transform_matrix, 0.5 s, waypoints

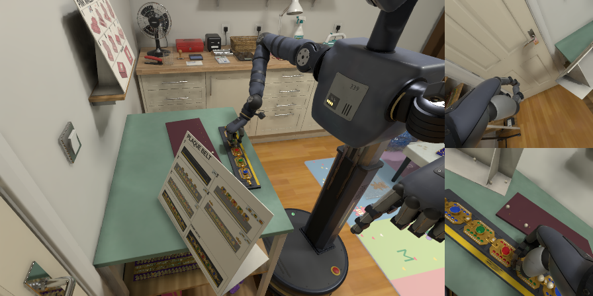R 323 -320 37, 0 15 -99, 100 0 0, 2, tips 15 34 124, 16 57 126, 7 44 66, -10 42 58, -21 41 53. L 397 384 414, 0 0 -100, -100 0 0, 0, tips 33 -78 94, 28 -110 122, 5 -40 64, -10 -38 59, -22 -37 55. Base. Camera 729 474 718, -31 -72 -62, -93 37 3
right matrix: 0.000 1.000 0.001 0.323 0.989 0.000 0.148 -0.320 0.148 0.001 -0.989 0.037; gripper: 0.002; thumb: 0.015 0.034 0.124; index: 0.016 0.057 0.126; middle: 0.007 0.044 0.066; ring: -0.010 0.042 0.058; little: -0.021 0.041 0.053
left matrix: -0.001 -1.000 0.003 0.397 -1.000 0.001 0.003 0.384 -0.003 -0.003 -1.000 0.414; gripper: 0.000; thumb: 0.033 -0.078 0.094; index: 0.028 -0.110 0.122; middle: 0.005 -0.040 0.064; ring: -0.010 -0.038 0.059; little: -0.022 -0.037 0.055
base: 0.000 0.000 0.000

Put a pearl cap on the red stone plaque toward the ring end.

right matrix: 0.000 1.000 0.001 0.324 0.989 0.000 0.148 -0.320 0.148 0.001 -0.989 0.035; gripper: 0.000; thumb: 0.015 0.035 0.124; index: 0.016 0.055 0.125; middle: 0.007 0.045 0.064; little: -0.021 0.041 0.052
left matrix: -0.001 -1.000 0.003 0.398 -1.000 0.001 0.003 0.384 -0.003 -0.003 -1.000 0.413; index: 0.028 -0.109 0.122; middle: 0.006 -0.040 0.065; ring: -0.010 -0.038 0.058
